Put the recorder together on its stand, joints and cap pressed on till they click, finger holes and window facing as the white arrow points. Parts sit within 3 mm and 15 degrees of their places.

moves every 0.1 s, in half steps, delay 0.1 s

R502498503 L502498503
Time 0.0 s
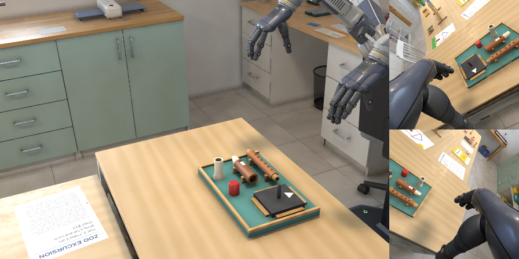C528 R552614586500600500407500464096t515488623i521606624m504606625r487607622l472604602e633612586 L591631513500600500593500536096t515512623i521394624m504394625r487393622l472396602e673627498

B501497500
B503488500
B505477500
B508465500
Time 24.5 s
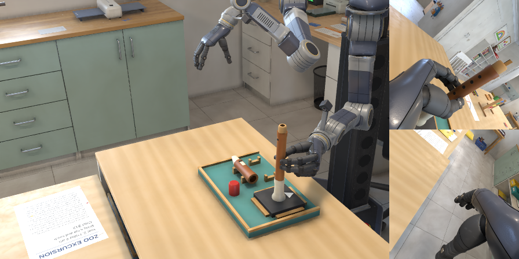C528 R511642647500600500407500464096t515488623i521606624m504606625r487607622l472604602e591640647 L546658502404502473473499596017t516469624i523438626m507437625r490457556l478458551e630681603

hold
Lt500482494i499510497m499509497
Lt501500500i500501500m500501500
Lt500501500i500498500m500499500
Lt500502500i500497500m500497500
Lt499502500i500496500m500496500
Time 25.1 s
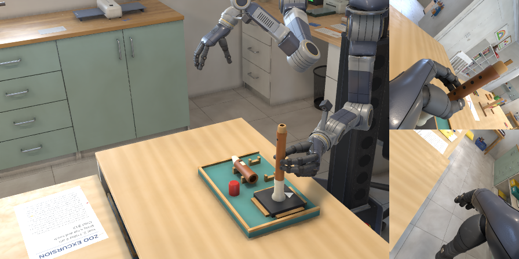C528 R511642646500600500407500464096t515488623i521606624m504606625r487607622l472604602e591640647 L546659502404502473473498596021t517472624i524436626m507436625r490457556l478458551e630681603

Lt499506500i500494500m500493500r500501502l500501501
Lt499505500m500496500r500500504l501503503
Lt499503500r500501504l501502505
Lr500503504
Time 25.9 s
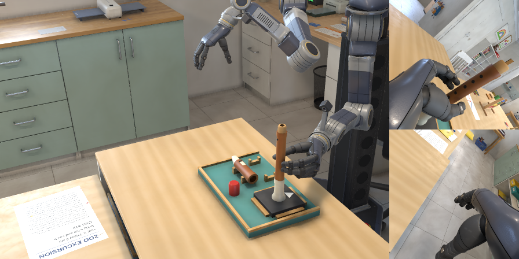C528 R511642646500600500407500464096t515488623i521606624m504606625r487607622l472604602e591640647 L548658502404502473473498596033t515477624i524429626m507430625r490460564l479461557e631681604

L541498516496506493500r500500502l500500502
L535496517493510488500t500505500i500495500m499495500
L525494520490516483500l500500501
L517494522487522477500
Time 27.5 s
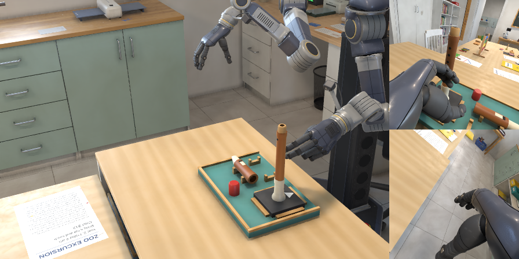C528 R511642646500600500407500464096t515488623i521606624m504606625r487607622l472604602e591640647 L553661520425564515540526588042t515482624i524424626m506425625r490460566l478461559e642676588

L473504522484522472500e507474448
L470506524487522473500
L467506523487522473500
L465506524484522472500
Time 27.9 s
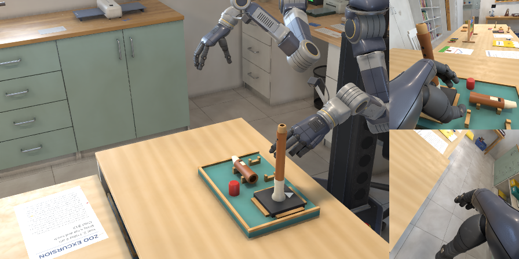C528 R511642646500600500407500464096t515488623i521606624m504606625r487607622l472604602e591640647 L547663525443580518559525577042t515482624i524424626m506425625r490460566l478461559e642670577

L463508523484522472500
L460510522484522472500
L462510521484520475500
L461510520484520475500
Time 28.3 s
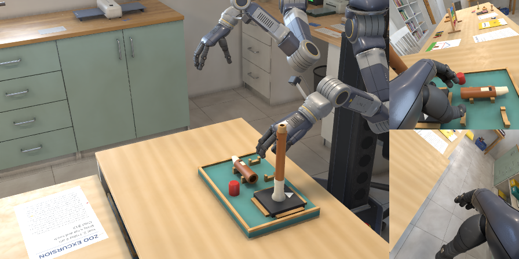C528 R511642646500600500407500464096t515488623i521606624m504606625r487607622l472604602e591640647 L540666529464592516576518562042t515482624i524424626m506425625r490460566l478461559e637663567

L459512521483522473500
L458512519483522473500
L460514518484522475500
L463512516485520477500
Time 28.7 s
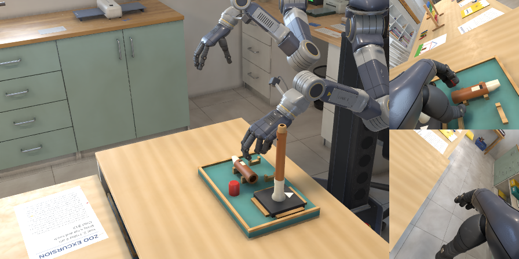C528 R511642646500600500407500464096t515488623i521606624m504606625r487607622l472604602e591640647 L531669532486599508588509547042t515482624i524424626m506425625r490460566l478461559e628655558

L468510513486518478500
L478506510489512485500
hold
L499498503
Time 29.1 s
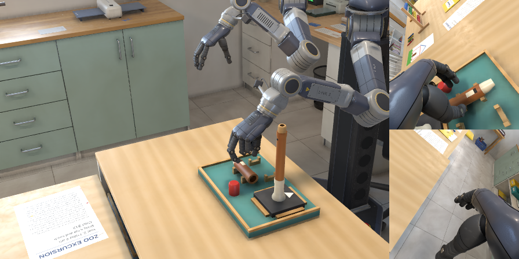C528 R511642646500600500407500464096t515488623i521606624m504606625r487607622l472604602e591640647 L526672534500600500593500536042t515482624i524424626m506425625r490460566l478461559e622650555

hold
hold
L501516502t500499500i500501500m500501500e504502500
L501534502i500502500
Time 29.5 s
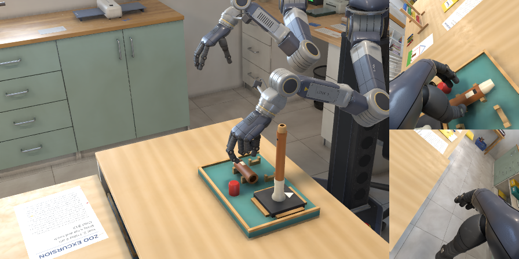C528 R511642646500600500407500464096t515488623i521606624m504606625r487607622l472604602e591640647 L526672534500600500593500537042t515482624i524424626m506425625r490460566l478461559e622650555

L502540503t500494499i500504499m500503499r500500499
L502538503t500499500i500502500m500501500r499500500
L502532503
L501524502i500499500
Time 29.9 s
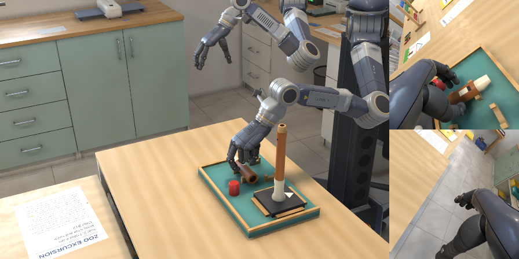C528 R511642646500600500407500464096t515488623i521606624m504606625r487607622l472604602e591640647 L526681534500600500593500537037t515479624i524427626m506427625r490460566l478461559e624654558

hold
hold
L502498503
Lt500495500i500505500m500505500
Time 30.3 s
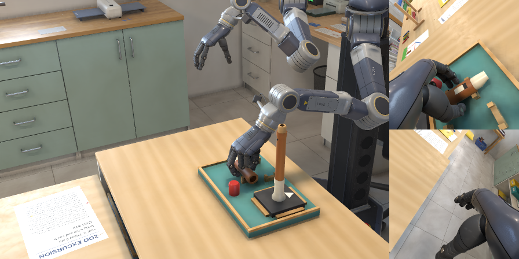C528 R511642646500600500407500464096t515488623i521606624m504606625r487607622l472604602e591640647 L526683534500600500593500537038t515480624i524427625m506426625r490460566l478461559e624654558

hold
Lt500495500i500505500m500505500
Lt500496500i500505500m500505500
Lt500496500i500505500m500505500
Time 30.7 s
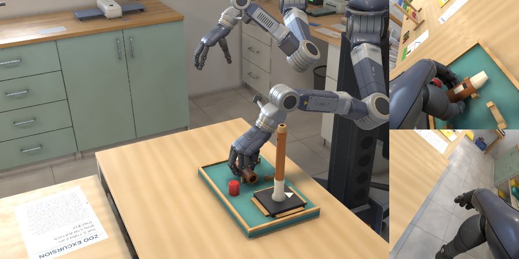C528 R511642646500600500407500464096t515488623i521606624m504606625r487607622l472604602e591640647 L526683534500600500593500537027t515475625i524433626m506433626r490460566l478461559e624654558

Lt500499500i500501500m500501500
Lt500494498i499502499m500502498r501500499l501500499
Lt501489497i499504498m500504497r501500497l501500497
L501490502t501489497i499505498m500505498r500500497
L503472501501500502500i500506499m500506499r500500497l501500497
L504458500502496508500r500500497l501499498
